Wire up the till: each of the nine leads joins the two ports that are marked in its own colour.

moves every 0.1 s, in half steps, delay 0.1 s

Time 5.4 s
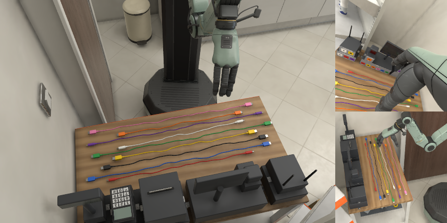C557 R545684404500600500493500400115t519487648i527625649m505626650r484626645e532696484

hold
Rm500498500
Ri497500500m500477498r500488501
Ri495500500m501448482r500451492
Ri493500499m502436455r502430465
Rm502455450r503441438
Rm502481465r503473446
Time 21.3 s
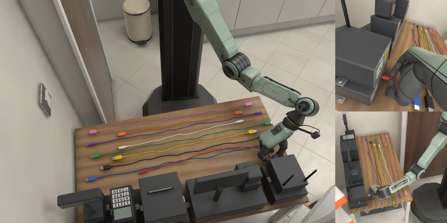C557 R600772364506592461401500485000t521544628i524567631m508554576r486552567e571733459

R506500490t505525484i506475481
R506500488t505526484i506474481m500500499
R505500486
R505500484
R505500482
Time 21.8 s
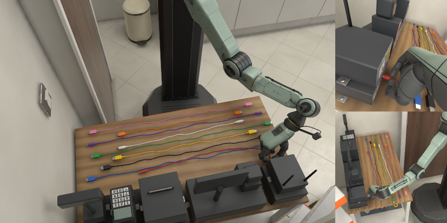C557 R601772363506592461401500485000t521545628i524568632m508554576r486551568e572731458

R505500484
R505498484
hold
R505500484
hold
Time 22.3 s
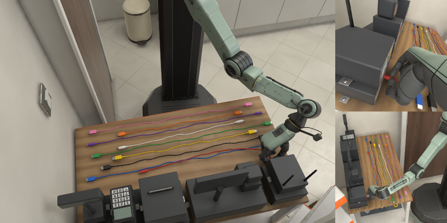C557 R601772362506592461401500486000t521545628i524568632m508554576r486551568e572730457

hold
R502498494500498500500t503513493i503485492
R500498502t500501500i500499500
R500498504t500499500i500501500
hold
Rt500499500i500501500
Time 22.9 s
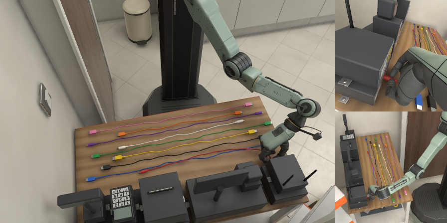C557 R601772363506592461401500485000t521544629i524569632m508554576r486551568e572731458

Rt500499500i500501500
Rt500496499i500504499
Ri499505499
Rt500498500
R498496504i500501500m500499506r500498505
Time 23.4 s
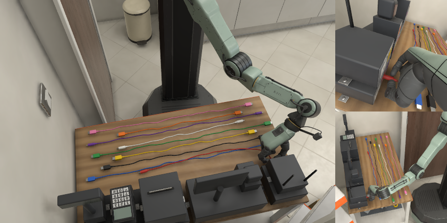C557 R601772363506592461401500485004t521540628i524574631m508554576r486551568e572731458

R489482516t501499501i500501500m500499507r500497508
R477466529502496500500i500500499m500500507r500497508
R457460530504490502500t501499500m500500507r500499506
R441460524508484504500m500500507r500500504
R427464517514478503500m500499504
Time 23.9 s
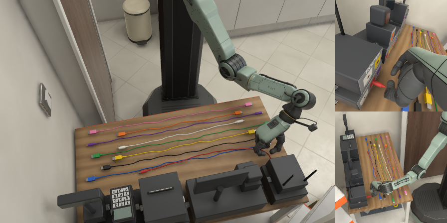C557 R595765369507593464402500480005t522539629i524575630m508553586r487548577e568738462

R412468507516472505500m500500502
R408474502516468507500r500500501
R412480499516468509500m500500501
R416484497514470511500
R420486493514470511500
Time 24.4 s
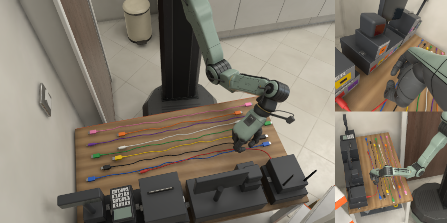C557 R571757371510598480412499453005t522539628i524575630m508552589r486548580e554746464

R422488493514468511500
R424490493512468512500
R426492491513470514500
R428494491511470514500
R430494491511468514500
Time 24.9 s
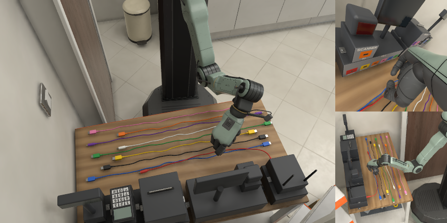C557 R550754370502600495430498429005t522539628i524575630m508552589r486548580e543749462

R430496491511468516500
R430496489509468516500
R430498489507468516500
R430498489505470516500
R430498491505470518500
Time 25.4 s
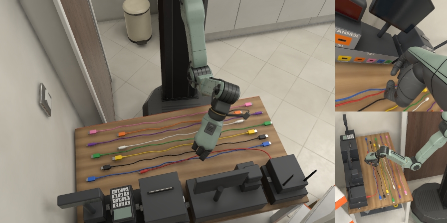C557 R530753367488599502455497411005t522539628i524575630m508552589r486548580e533751460

R430500489505468518500
R430502489505468516500
R427504487503470516500
R425504487501470518500
R423506487499468518500
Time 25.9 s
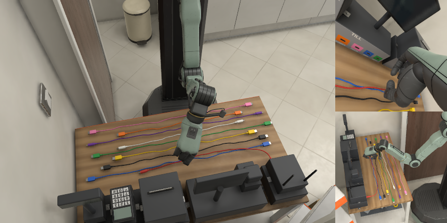C557 R509754364472596501484496401005t522539628i524575630m508552589r486548580e523752461

R421510487499468518500
R417514485499468518500
R413518483497468516500
R417526483495472514500
R425534485495476514500
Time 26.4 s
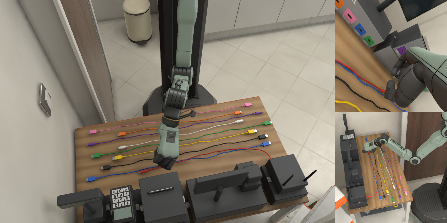C557 R485757359458590489516495401005t522539628i524575630m508552589r486548580e512754464

R446540490496480510500
R470544495498486506500
R488534498498494504500
R498514500498498502500
hold
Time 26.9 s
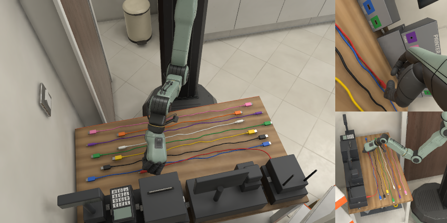C557 R475767357454587481529494404005t522539628i524575630m508552589r486548580e507756469

hold
R498502498
R488512492504500500500
R478522489508502498500
R476532489510502496500
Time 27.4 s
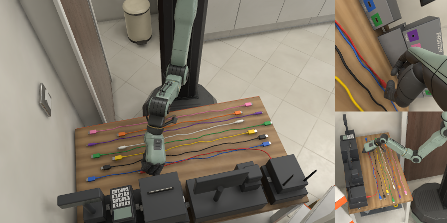C557 R473768356454587482529496404005t522539628i524575630m508552589r486548580e506756469

R480538491510502496500
R490534494508500498500
R496528500
R500514500
R500504500
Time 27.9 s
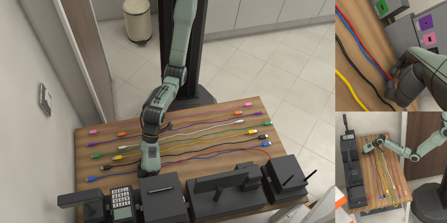C557 R470777355456589489528502404005t522539628i524575630m508552589r486548580e504754466

Ri500499500
Rt501504500i501495500
hold
Ri501495500
Rt500502501i500495501
Rt500502501
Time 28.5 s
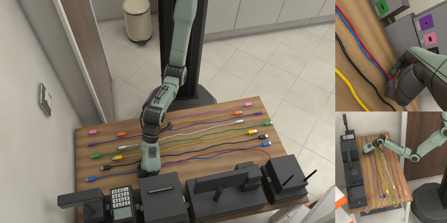C557 R470777355456589488528501404000t522542628i525570630m508552589r486548580e504754466

Rt501500500i500499499
Rt501505498i501494497m500500498r500500498
Rt502508496i502491495m500499496r500500496
Rt502510496i502490495
Rm500500496r500500496
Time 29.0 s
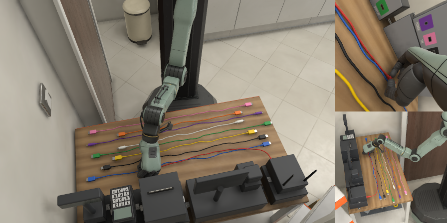C557 R470777355456589488528501404000t522542629i525568631m508552587r486548578e504754466

Rm500500496r500500497
Rm500500496r500500497
Rm500500496r500501497
hold
R500500500m500500496r500501497
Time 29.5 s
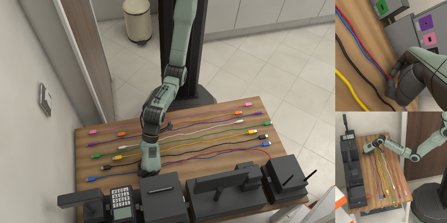C557 R470777355456589488528501404000t522542629i525568631m508552581r486549572e504754466

R502478500500496500500
R510452502500492500500t501508496i501492495m500501498r500501497
R530436505498482500500t501507496i501492496m500502499
R552434506498472500500t501507497i501493497m500502499r500502498
R568444507500468500500t501506497i501494497m500501499
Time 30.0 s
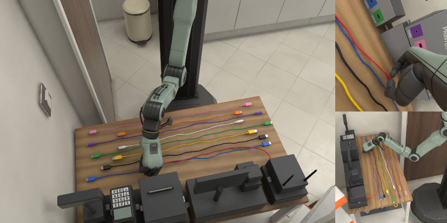C557 R473768355457589484535501406000t522542629i524568631m508553577r486550568e504753465

R578458509500466498500t501507497i501493497
R580470509500464498500t501508496i502493496
R576478509500464498500t501509496i502492496
R576484509500464498500i502491495
R574488509500464498500t501510495
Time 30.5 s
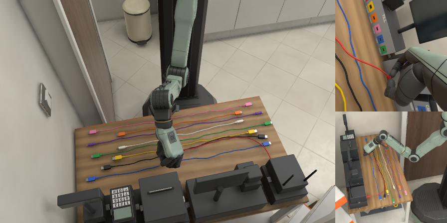C557 R493757357464589471563500422000t522542629i525567631m508554576r486552567e507753463

R572490509500464498500
R570492509500464498500
R568494509500464498500
R568496507500464498500
R568500507502464498500
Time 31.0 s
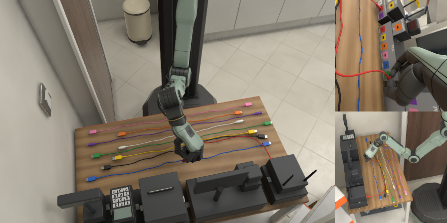C557 R514754359477589460586499448000t522543629i525567631m508554576r486552567e510752462

R568500507502466496500
R568500507500466496500
R568502507500464498500
R568504509500464498500
R568506509500464498500
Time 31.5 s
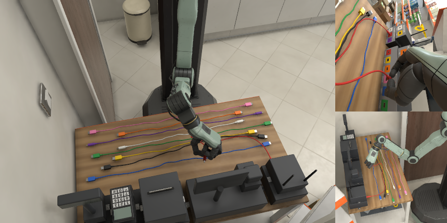C557 R533754360493589455598498480000t522543629i525567631m508554576r486552567e513750459

R568508509500464498500
R572510509500466498500
R574514509502466498500
R576518509502464498500
R578526509500464498500
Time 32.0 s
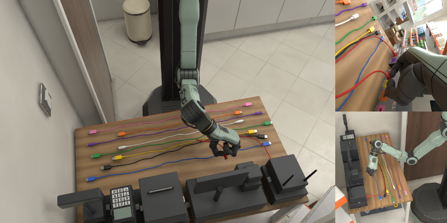C557 R554757363509589455599496513000t522543629i525567631m508554576r486552567e519747454

R578536509500466498500
R568544507500470498500
R554550506502474498500
R532550505502482498500
R512544504500488498500
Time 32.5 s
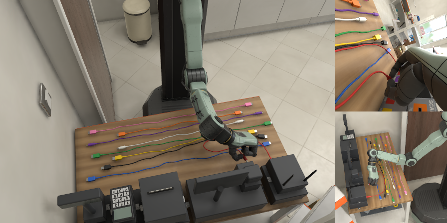C557 R574768365523589461590495543000t522543629i525567631m508554576r486552567e526744451

R502526502
Rt502507497i501493496
Rt502504498i500495497
hold
R500500500t501505498r500500501
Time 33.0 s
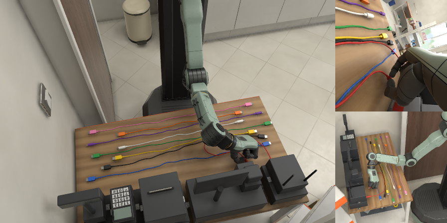C557 R576774366526589462588494548000t522542629i525567631m508554576r486552567e527744451

Rm500500501
Rt499503499i500498500
Rt499504498i500497499m500501500
R500502500t500505498i501495498m500500499r500500499
R500506500t500506498i501494498m500500499
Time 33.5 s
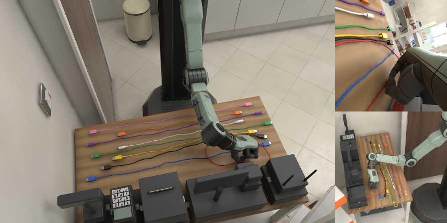C557 R576774366526589462588494547000t523547627i525563629m508554576r486552568e527744451

R500508500t501507497i501494497
Rt501506498i501495498m500501499
Rt500501500i500499500m500501497r500501498
Rt500499500i500500501m500500501r500500501
R500492500500502500500i500501500m500499503r500499502
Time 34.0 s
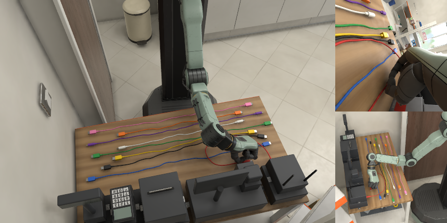C557 R576775365526589462588494547000t522547628i525562630m508555574r486552566e527744451

R500474500502508502500t500496500i500506500m500498508r500498506
R500462502506516504500t500491500i499512500m500498509r500499508
R502460504510524504500t500490501i498513501m500500507r500498510
R504464504512532506500m499500508
R502468506512534506500t500497500i499503500
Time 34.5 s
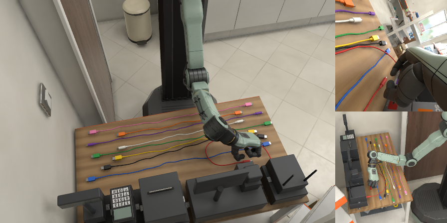C557 R576767366518592464594494534007t522537629i524575631m508553585r487549577e528744451

R502470508512534504500t500500499
R504472512514534503500t500501500m500500501
R507474514514534501500
R507478514512534502500
R507480514514534501500
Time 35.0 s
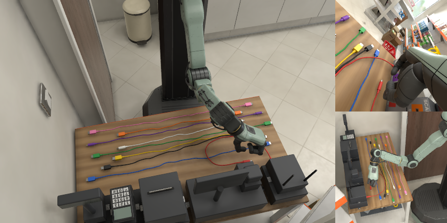C557 R576760369505596473600495500008t522537629i523577631m508552589r486549579e530746454

R507482516514534499500
R507486518514534497500
R507488520514534497500
R507488520514534497500
R509490520514534497500
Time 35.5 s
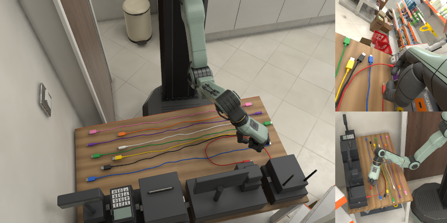C557 R578756375499599485594496467008t522537629i523577631m508552589r486549579e533748457

R509494522512534496500
R509496522512534494500
R509496522512534494500
R509498522512534494500
R509500522512534492500
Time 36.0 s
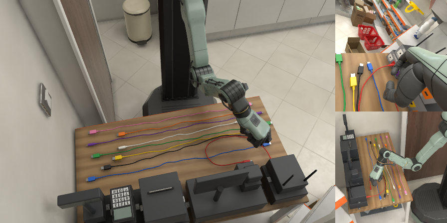C557 R580754381501600497578497438008t522537629i523577631m508552589r486549579e535751461

R509502522512534490500
R509504522510534490500
R509506522510534490500
R511508522510534490500
R511512520508534490500
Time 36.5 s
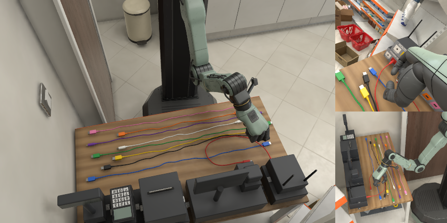C557 R584755387512599505553498415008t522537629i523577631m508552589r486549579e536755468

R511514520508534488500
R511516520506532488500
R511518520506534488500
R511522518506534488500
R511526514503534486500
